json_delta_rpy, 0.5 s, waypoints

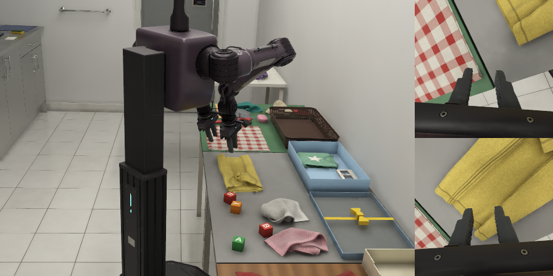R 358 -19 887, 24 0 -97, -93 -27 -23, 29. L 374 129 888, 39 0 -92, -88 -29 -37, 31. Base. Camera -1079 -1383 1705, 64 68 -37, 74 -67 4

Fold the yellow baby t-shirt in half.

{"right": {"position": {"x": 53.0, "y": 5.2, "z": 0.2}, "rotation": {"roll": -0.8, "pitch": 8.2, "yaw": 20.6}, "grip": 0.29}, "left": {"position": {"x": -8.0, "y": -39.0, "z": -1.5}, "rotation": {"roll": -1.5, "pitch": 13.8, "yaw": 20.1}, "grip": 0.30}, "base": {"forward": -0.1, "left": 0.0, "turn_left": 0.0}}
